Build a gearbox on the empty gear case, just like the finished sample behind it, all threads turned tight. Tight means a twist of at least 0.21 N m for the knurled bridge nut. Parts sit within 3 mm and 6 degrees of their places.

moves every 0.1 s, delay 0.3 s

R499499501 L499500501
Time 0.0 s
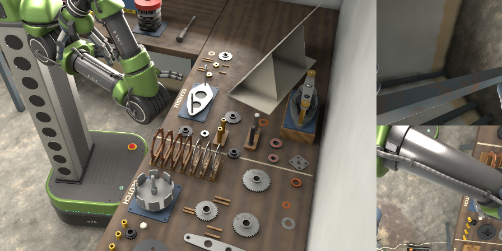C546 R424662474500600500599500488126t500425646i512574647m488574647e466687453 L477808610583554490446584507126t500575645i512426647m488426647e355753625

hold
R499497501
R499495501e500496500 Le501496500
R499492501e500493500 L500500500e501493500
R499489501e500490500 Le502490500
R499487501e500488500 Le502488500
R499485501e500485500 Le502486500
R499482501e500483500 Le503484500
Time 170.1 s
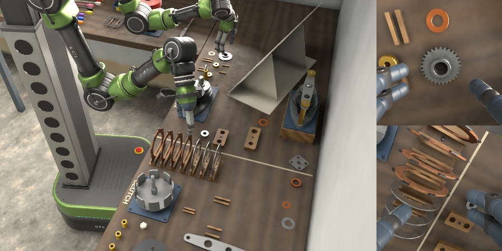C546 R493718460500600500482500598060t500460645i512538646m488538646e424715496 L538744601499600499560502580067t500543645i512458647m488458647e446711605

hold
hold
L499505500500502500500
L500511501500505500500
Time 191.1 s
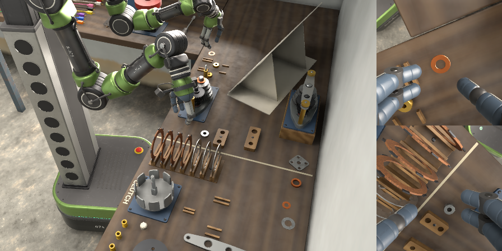C546 R490718467500600501463499593048t500467645i512532647m488532646e418716499 L523744608499600499573501569039t500529646i512472646m488472646e430716609

R488500459499520500500
R490501464499517500500
R492503473499513500500
R494504482499509500500
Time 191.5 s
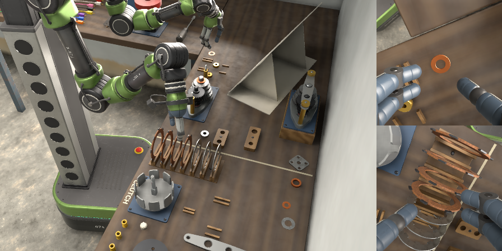C546 R486718452500600500489500599048t500467645i512532647m488532646e421715495 L523744608499600499573501569039t500529646i512472646m488472646e430716609

R496503490
hold
hold
hold
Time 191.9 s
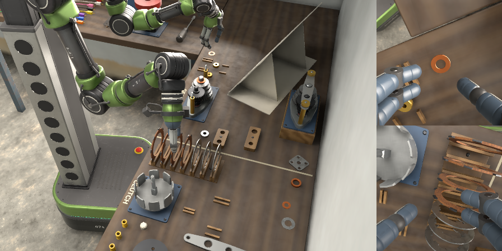C546 R484719444500600500501500600048t500467645i512532647m488532646e422715493 L523743608499600500573501569039t500529646i512472646m488472646e430716609

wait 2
L499505500
L499512501
L499522502
L500528503500501500500
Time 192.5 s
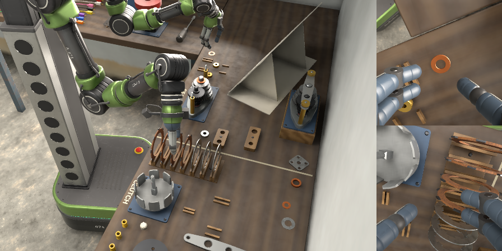C546 R483719444500600499502501600048t500467645i512532647m488532646e422715493 L523744608499600500573501569039t500529646i512472646m488472646e430716609

L499528502
L499522501
L499513501
hold
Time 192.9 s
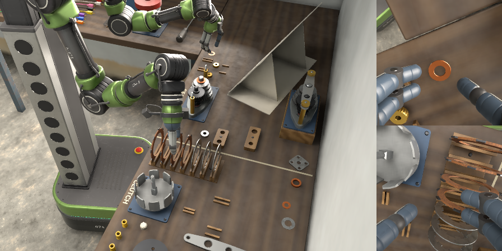C546 R483719444500600499502501600048t500467645i512532647m488532646e422715493 L523752609499600500573501568039t500529646i512472646m488472646e428716610

hold
hold
Lt500495500i500505500m500504500
hold
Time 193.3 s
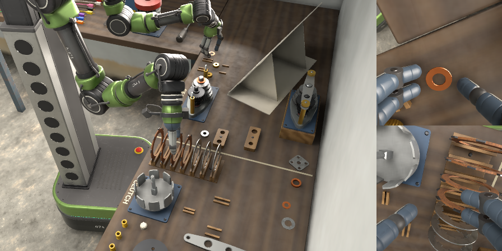C546 R483719444500600499502501600048t500467645i512532647m488532646e422715493 L523755609499600500573501568039t500528646i512472646m488472646e427716610

Lt500495500m500505500
Lt500495500i500504500m500504500
Lt500495500i500504500m500504500
Lt500495500i500504500m500504500
Lt500495500i500504500m500504500
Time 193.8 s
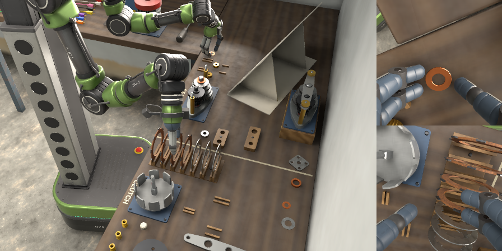C546 R483719444500600499502501600048t500467645i512532647m488532646e422715493 L523755609499600500573501568031t500524646i512477646m488476646e427716610

Lt500495500i500504500m500504500
Lt500495500i500504500m500504500
Lt500494500i500504500m500504500
Lt500494500i500504500m500504500
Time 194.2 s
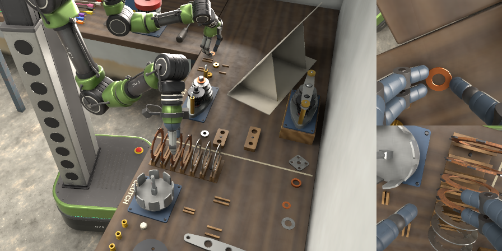C546 R483719444500600499502501600048t500467645i512532647m488532646e422715493 L523755609499600500573501568021t500519646i512481646m488481646e427716610

Lt500494500i500505500m500504500
Lt500499500i500501500m500501500
Lt500495498i500503499m500503499
Lt500492496i500506497m500505497
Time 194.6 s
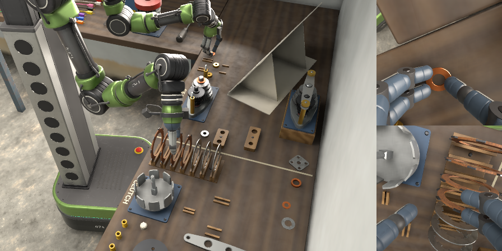C546 R483719444500600499502501600048t500467645i512532647m488532646e422715493 L523755609499600500573501568013t500514646i512484647m488484647e427716610

L499501500t500491495i500507497m500507497
L499498500t500491496
L499492500
L499483499
L499473497
L497466489499502500500
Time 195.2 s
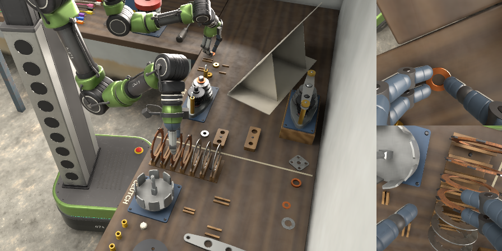C546 R483719444500600499502501600048t500467645i512532647m488532646e422715493 L523755609499600500573501568012t500514645i512484647m488484647e427716610

L495461477500505500500
L491460464500508500500
L489462454500510500500
L487465447500512500500
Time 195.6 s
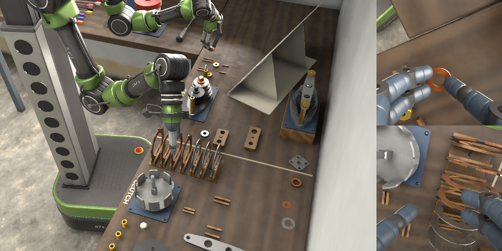C546 R483719444500600499502501600048t500467645i512532647m488532646e422715493 L523746607499600499574501567012t500514645i512484647m488484647e428716610

L486468442499513500500
L485472440499514500500
L485475439499513500500
L486477439500513500500
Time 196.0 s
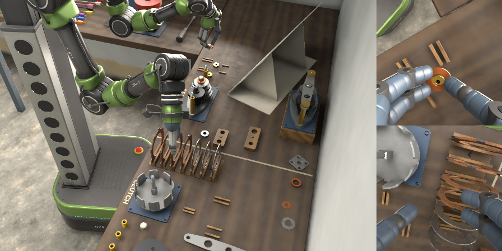C546 R483719444500600499502501600048t500467645i512532647m488532646e422715493 L519733589500600500583500556012t500514645i512484647m488484647e432715605

L485479438500513501500
L485481437499514501500
L485483437499513500500
L484486436499513500500
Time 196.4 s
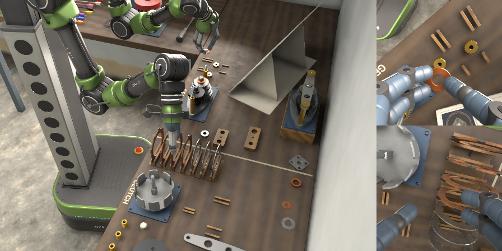C546 R483719443500600499502501600048t500467645i512532647m488532646e422715493 L514725568500600500590500543012t500514645i512484647m488484647e435714599

L484488436499512500500
L484493436499512500500
L485497438499511500500
L486503444499509500500
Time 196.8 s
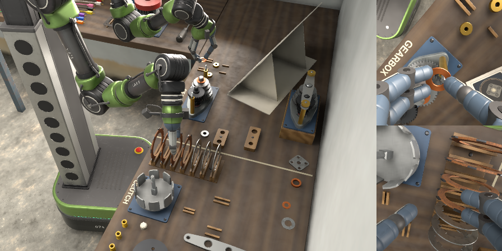C546 R483719443500600499502501600048t500467645i512532647m488532646e422715493 L509720549500600500595500530012t500514645i512484647m488484647e438712592

L488510453499507500500
L491514467499505500500
L494516481
L497513492499502500500
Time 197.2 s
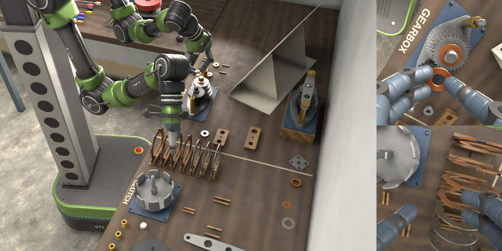C546 R483719443500600499502501600048t500467645i512532647m488532646e422715493 L504720526499600500598501517012t500514645i512484647m488484647e439708581

hold
L499503500
hold
hold
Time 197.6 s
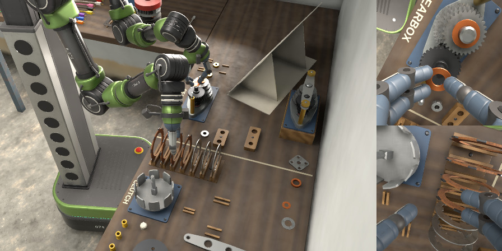C546 R483719443500600499502501600048t500467645i512532647m488532646e422715493 L503725521499600499599501514012t500514645i512484647m488484647e438708580

hold
hold
hold
L499499502
L499499503
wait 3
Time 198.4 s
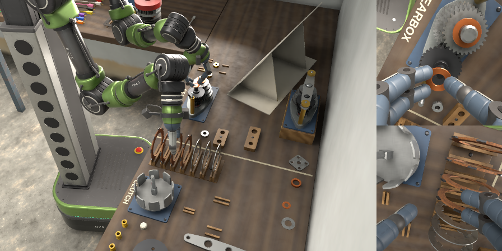C546 R483719443500600499502501600048t500467645i512532647m488532646e422715493 L503725521499600499599501514012t500514645i512484647m488484647e438708580

L500503500
L501506499501500499500
L501508499
L500507500
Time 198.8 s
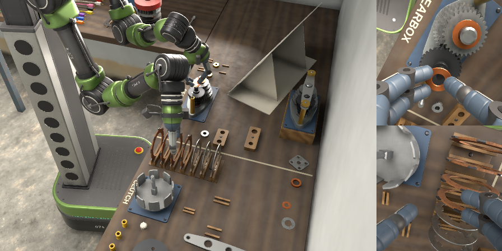C546 R483719443500600499502501600048t500467645i512532647m488532646e422715493 L503725521499600499599501514012t500514645i512484647m488484647e438708580

L500507501
L499507501
L499508501
L499508501
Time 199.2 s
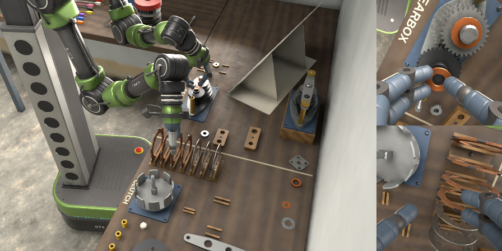C546 R483719443500600499502501600048t500467645i512532647m488532646e422715493 L503728521500600500599500514012t500514645i512484647m488484647e438708580

L499507501
L499505501
hold
hold
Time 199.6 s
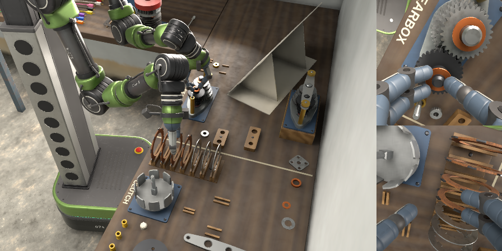C546 R483719443500600499502501600048t500467645i512532647m488532646e422715493 L503731521500600500599500514012t500514645i512484647m488484647e437709581

hold
Lm500507498
L499500501500499500500t500497498i500502499m500502499
L499499501t500507500i500494500m500495500
L499498501t500514500i500489500m500489500
L499493501t500515500i500489500
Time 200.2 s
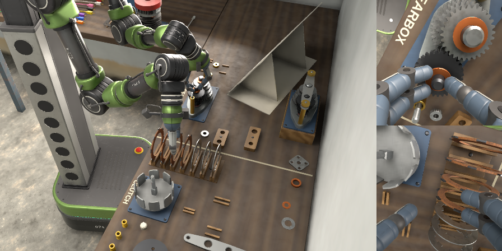C546 R483719443500600499502501600048t500467645i512532647m488532646e422715493 L503732521500600500599500514012t500514645i512484647m488484647e437709582

L499487502t500510500
L499481504499499500500t500504500
L499478509
L499479521499497500500
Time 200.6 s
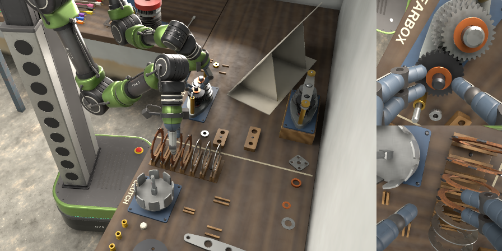C546 R483719443500600499502501600048t500467645i512532647m488532646e422715493 L503731521500600500599500515035t500527645i512475647m488475647e437709581

L498482535499494499500
L497486550499491499500
R499499502 L495488560499489498500
L495490567499488498500
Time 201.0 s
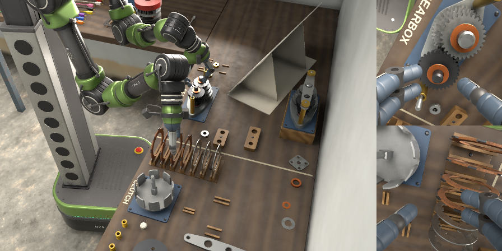C546 R483719443500600499502501600048t500467645i512532647m488532646e422715493 L503724525500600499599500517039t500529645i512473647m488473647e438709582

L495491569499487498500
L495493570499485499500
L495494570500484499500
L495496570500483499500
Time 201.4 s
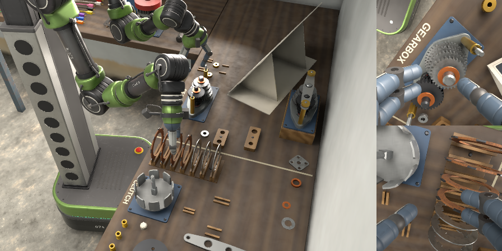C546 R483719444500600499502501600048t500467645i512532647m488532646e422715493 L503720542502600497596499528039t500529645i512473647m488473647e434712590

L495496570500482498500
L495497570500481498500
L494497571500480498500
L494497571500479499500
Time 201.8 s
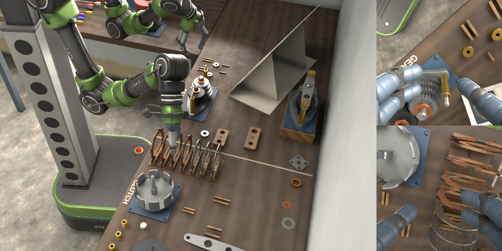C546 R483719444500600499502501600048t500467645i512532647m488532646e422715493 L501718568504600497588498547039t500529645i512473647m488473647e427716603

L494498570501478499500
L495499570501477499500
L495499570501477499500
L496499570501476499500
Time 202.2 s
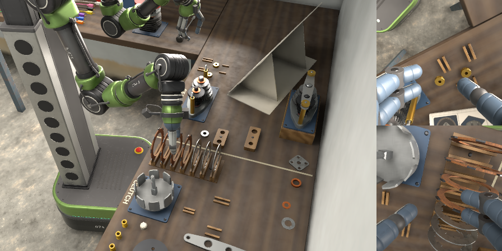C546 R483719444500600499502501600048t500467645i512532647m488532646e422715493 L500717592507600497575497566039t500529645i512473647m488473647e421717609

L496500570501476499500
L496500570501476500500
L495501570501477500500
L496501570501477501500
